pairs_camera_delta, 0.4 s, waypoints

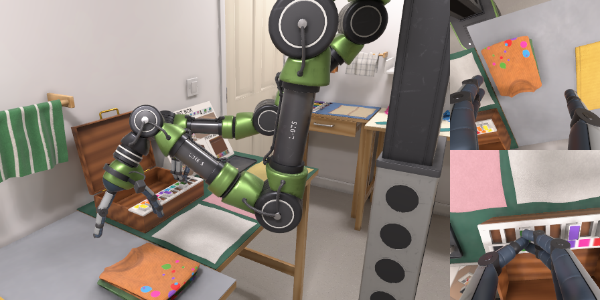R -155 105 1298, 2 94 34, -55 30 -78, 0, tips 0 -2 144, 12 4 146, -12 5 146. L -225 165 821, 2 94 35, -80 22 -56, 126, tips 0 75 145, 12 -74 147, -12 -74 147. Base. Camera 640, -2 -94 -34

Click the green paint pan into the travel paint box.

R: position x=-1 y=+5 z=+2 thumb thumb_x=+0 thumb_y=+1 thumb_z=+0 index index_x=+0 index_y=-1 index_z=-1 middle middle_x=+0 middle_y=+1 middle_z=+0 | base forward=+0 left=+0 turn_left=+0.0
